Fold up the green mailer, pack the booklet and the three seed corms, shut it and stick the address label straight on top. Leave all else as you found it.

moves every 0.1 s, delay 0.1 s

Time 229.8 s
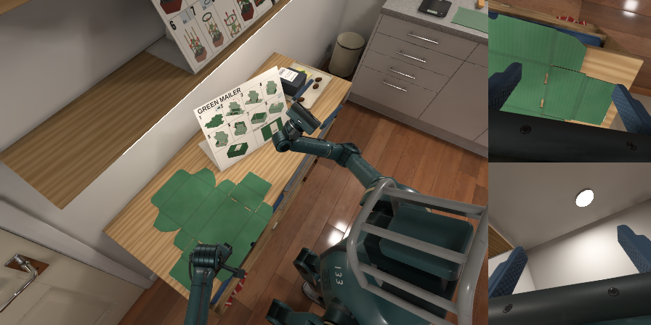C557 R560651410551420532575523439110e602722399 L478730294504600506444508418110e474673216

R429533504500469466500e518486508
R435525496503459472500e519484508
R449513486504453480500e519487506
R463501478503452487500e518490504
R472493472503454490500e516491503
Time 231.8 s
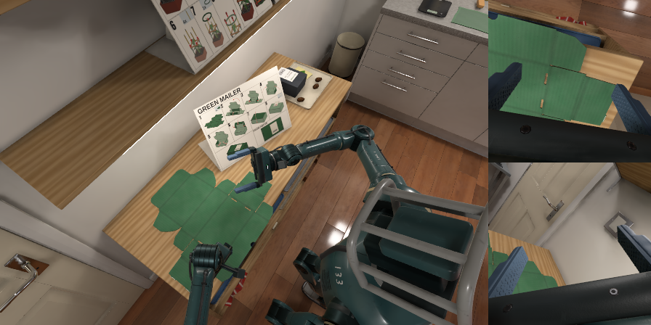C557 R489692355410497457479416550110e607704406 L478731294504600506444507418110e474673216

R503538476527489483500
R507537481526488483500e480482500
R511535486525487484500e482478500
R515532490524487485500e484480499
R518529494524487486500e485483498
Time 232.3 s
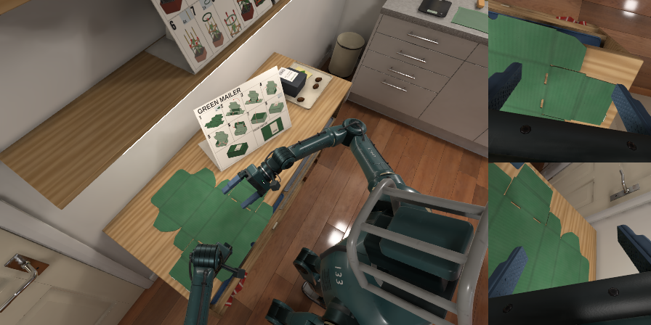C557 R491711344426545450447415501110e597694406 L478731294504600506444507418110e474673216

R519525498523486486500e487481499
R520523502521487486500e487482498
R520519505519488487500e489482497
R521516507518488487500e490481497
R521513509517488488500e490482496
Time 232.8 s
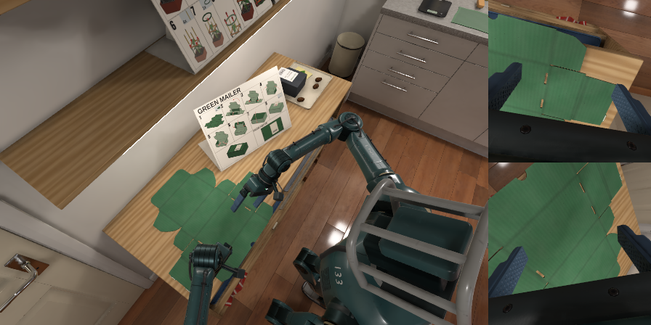C557 R501724343453578460434438457110e590685405 L478730294504600506444508418110e474673216

R520510510516489488500e491483496
R519507511514490489500e492485496
R518505511513491490500e493486496
R517504511511492491500
R515502510510493491500
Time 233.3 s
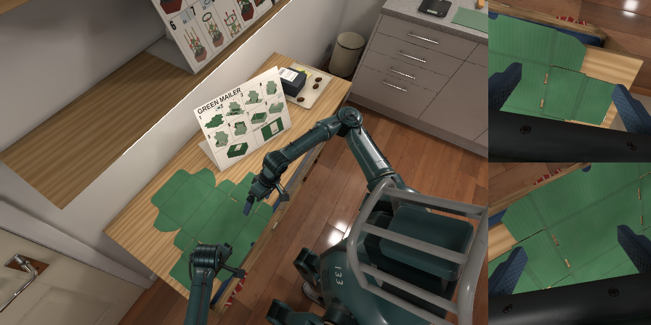C557 R511729349477594477436467430110e586677403 L478730294504600506444508418110e474673216

R513501510509494492500
R511499508508494493500e496489497
R510499507506495494500e497490497
R508499506505497495500e498493498
R506500505504498497500e498496498
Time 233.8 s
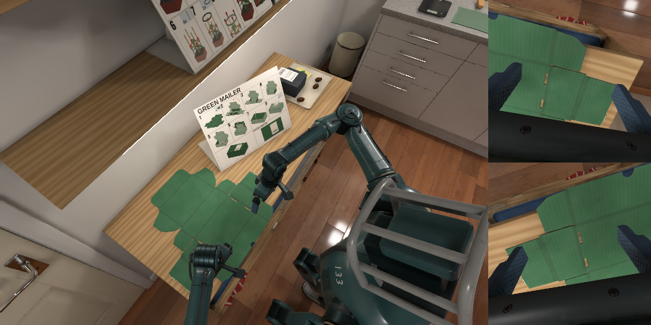C557 R518730354493599490442488419110e584672402 L478731294504600506444508418110e474673216

R504500504503498498500
hold
hold
R501512500500500500487 L499512500500500500487
R502525501500500500474 L499524501500500500474
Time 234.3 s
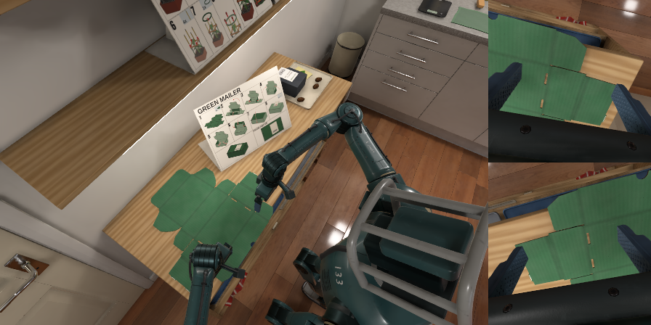C557 R520730355495600494444492418110e584671402 L478731294504600506444508418110e474673216

R502532502 L499531501
R501532502500501500473 L499530501501501500471
R501531502 L500529501
R502529501e499511501 L500528501
R501524501e498509500 L499524501
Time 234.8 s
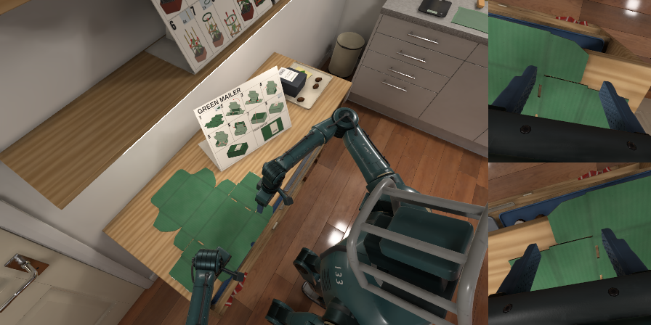C557 R521746356495600494443492418071e583679403 L477746294505600507443508418070e473680217

R500519501e497507499 L499519500
R500516500 L500516500
R500514500 L500514500
R500508500 L500508501
R500503500
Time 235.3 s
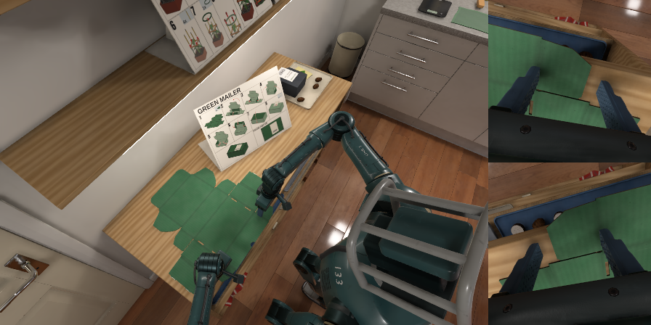C557 R521755356495600494443492418071e583682403 L477755294505600507443508418070e472683218

hold
hold
R493485499500498500500 L504486503501500500500
R483471498500496499507 L510471507502500502509
R466473499501493499500 L523474513504500507500e500484510
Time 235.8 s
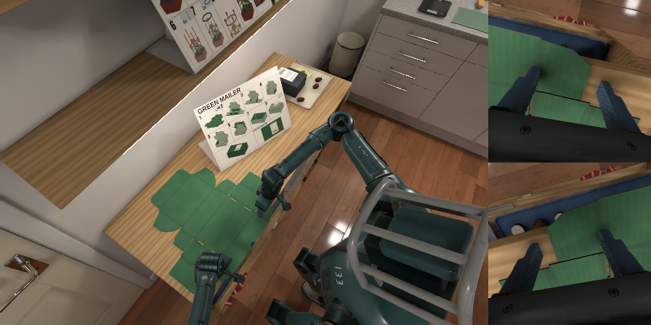C557 R520753356496600494443493418071e582682402 L478753295504600506443507418070e472683218

R452490500502489499510 L537491518505499511513
R443500502503487499500e455500473 L543501521505499514500
R441501502503487499506 L544501522506499514508
R442500502504487499500 L544501522506500514500
R446501501503487499500 L541502520506500513500
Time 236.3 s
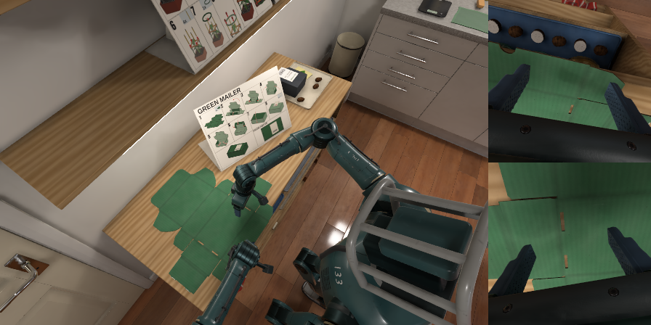C557 R496747356499600497460497409090e563680391 L495747304484598514443503418096e471677231

R465501501502492500500 L526502513504499508500
L511501505502499503500
hold
R500500500
R499503500 L499503500500500500500
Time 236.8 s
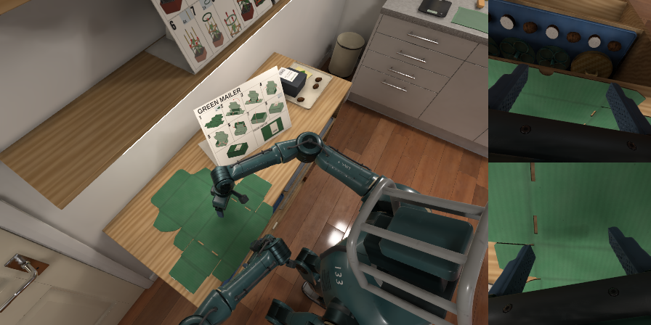C557 R481747356500600500471500404090e552682380 L507747310472594520443500418096e472677247

R499515499 L498518500503500504500
R499527499 L498534501505500508500
R499527500e496511497 L496534503505500508500
R500519500 L492524506504500506500
R500511500 L491511506503500503500
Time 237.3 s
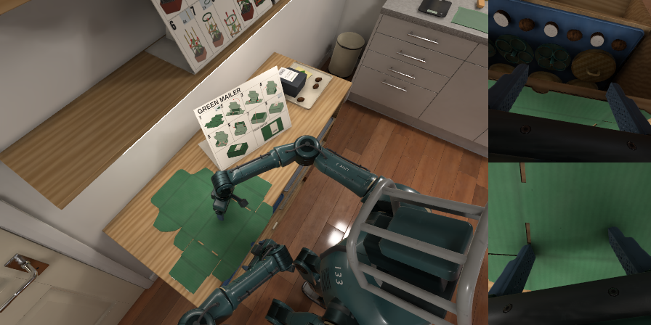C557 R481755356500600500471500404090e551686379 L506758311464590524443500418096e472684251

L491502506
L494494504
L497488502
L497484502
L495480504e501484498
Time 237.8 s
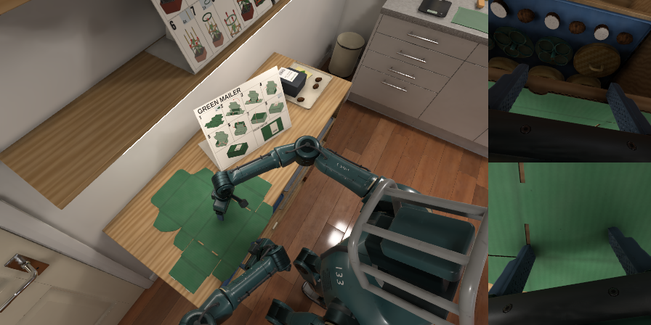C557 R481755356500600500470500404090e551686379 L503758313462588527443500418096e472685250

L491477506
L488475509
L485475511
L483475513501500501500
L480481515
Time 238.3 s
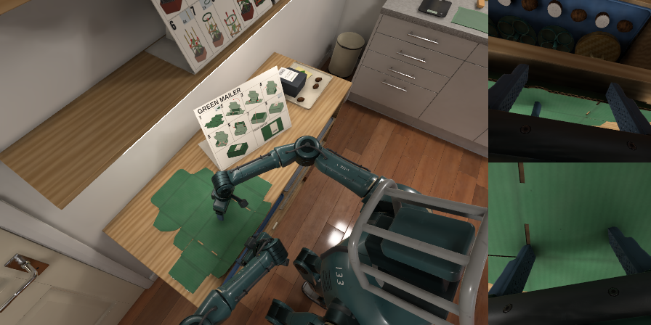C557 R481755356499600500470499405090e551686379 L499747315462589526443500418096e472677247

L477488517502500502500e502491499
L475495518502500502500
L475501518502500503500
L476507516
L478513515502500502500
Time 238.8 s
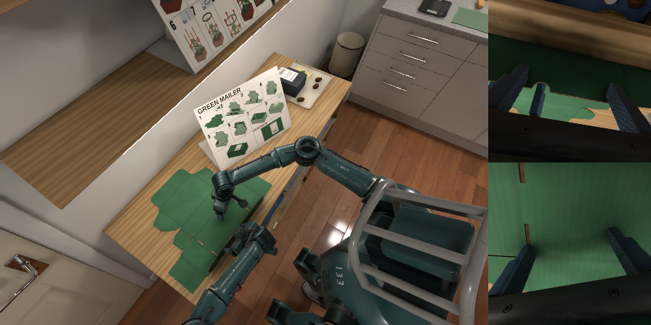C557 R481755356499600500470500405090e551686379 L489742323459587528442500418096e472674246

R500511500500499499500 L481518513
L484520511
L491515506
hold
L497508502
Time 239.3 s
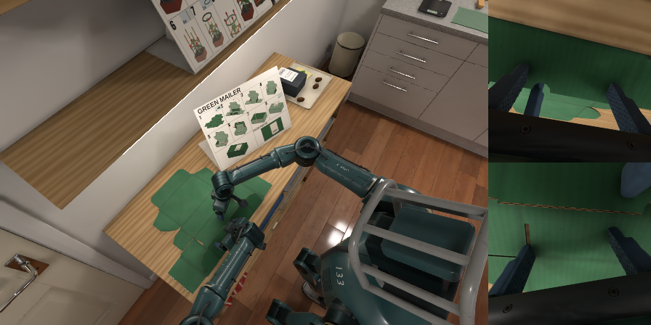C557 R481755356500600500470500405090e551686379 L481747328457585530442500418096e472678248

hold
hold
hold
hold
hold
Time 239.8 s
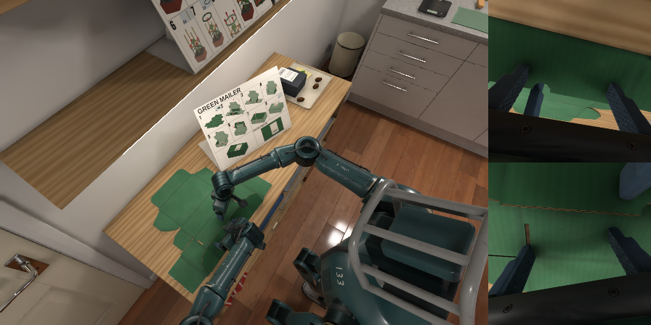C557 R481755356500600500470500405090e551686379 L480747328457585530443500418096e472679248

hold
hold
hold
L497509503499500498500
R500510500 L495512504498501497500
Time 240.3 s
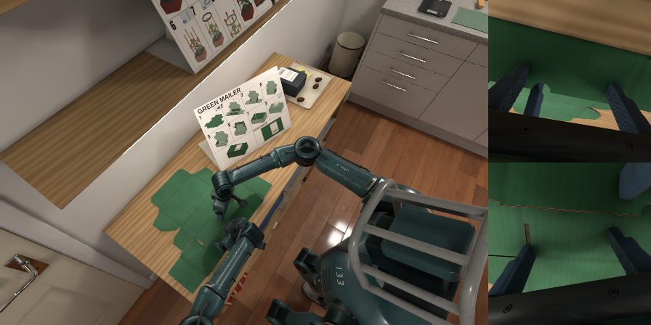C557 R481755356500600500470500405090e551686379 L480747328457585530443500418096e472679248

R500503500 L494513505497501496500
R501493502 L494514505496501494500
R504472514 L497515502494500491500e500502503
R510450526 L499515500492500489500e501501506
R522447534 L499517500490500486500
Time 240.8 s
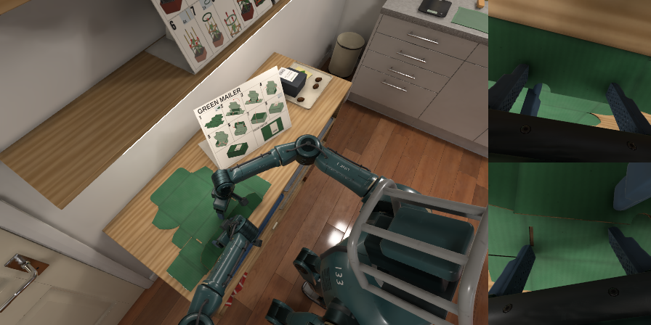C557 R482750358500600500471500404090e552684381 L479748330463589527442500419095e472679249

R534455535 L499518500489500485500
R541464526 L499518500492499489500
R543473510e541481525
R542485488500504499500e532485517
R537496473499511500493e523491511
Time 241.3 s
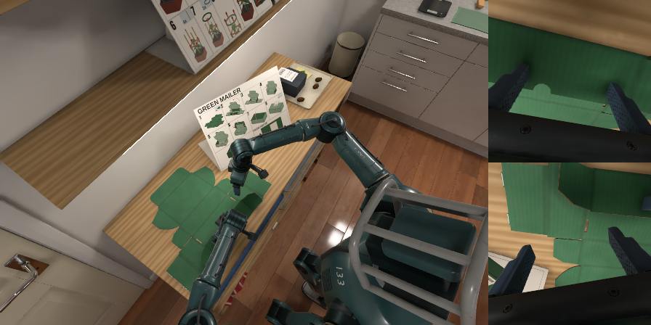C557 R499728371499600500471500404090e570672395 L478749330477596516442500419096e472678251

R522503473498526501500e511496505
R507504481497540501489e503497501
R497504487496548502500e498496498
R495505489496550502494e497495497
R495505490497551502500
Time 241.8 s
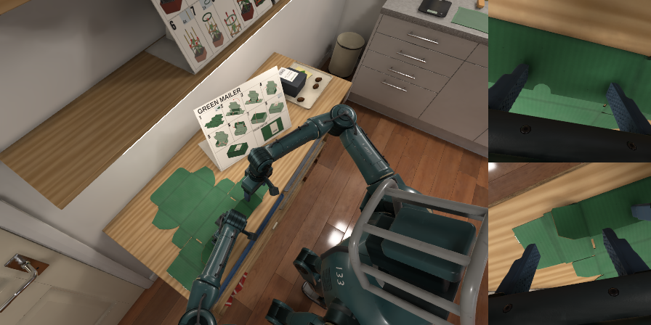C557 R510727360496600499427497431077e576668398 L478749330476596516442500419096e472678251

R495504490497547502500
R497503494498530502500
R498502498499512501500 L500516499
hold
hold
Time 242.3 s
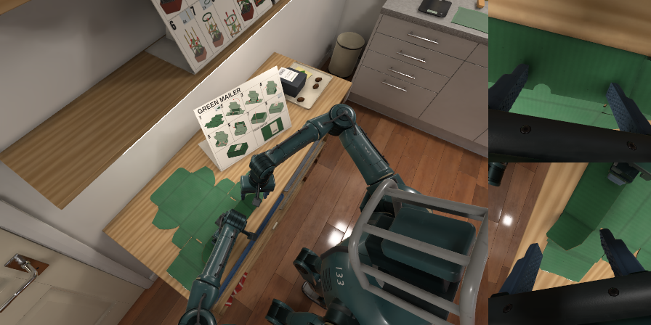C557 R508728356492600499401492488071e575667397 L478749330476596516442500419096e472678251

hold
hold
hold
hold
hold
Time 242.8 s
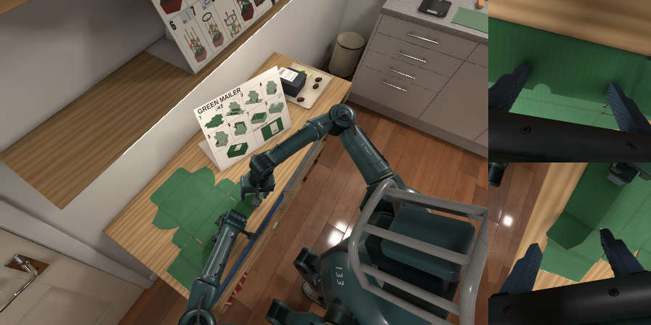C557 R508728356492600499401492488071e575667397 L478749330476596516442500419096e472678251

hold
hold
hold
hold
hold
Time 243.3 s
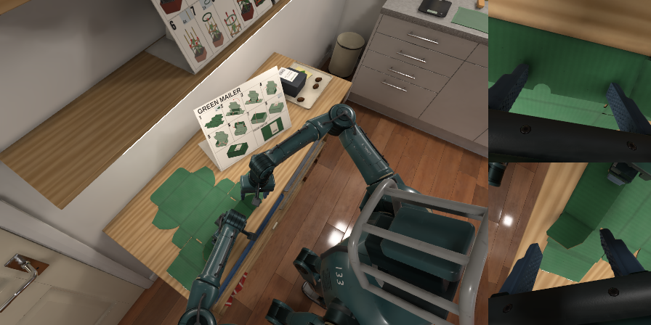C557 R508728356493600499401492488071e575667397 L478749330476596516442500419096e472679251

hold
hold
hold
R499501501
hold
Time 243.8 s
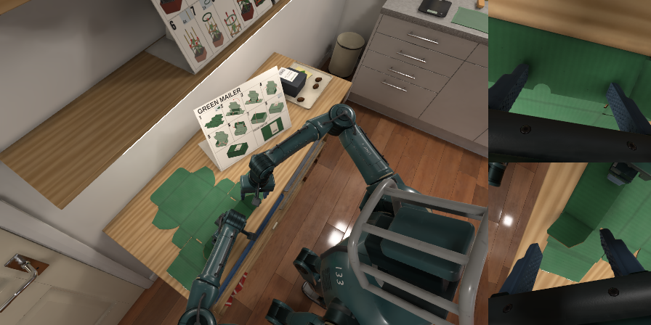C557 R508728356493600499401493488071e575667397 L478750330476596516442500419096e472679251

hold
L502512498499500497500
hold
hold
L502510498
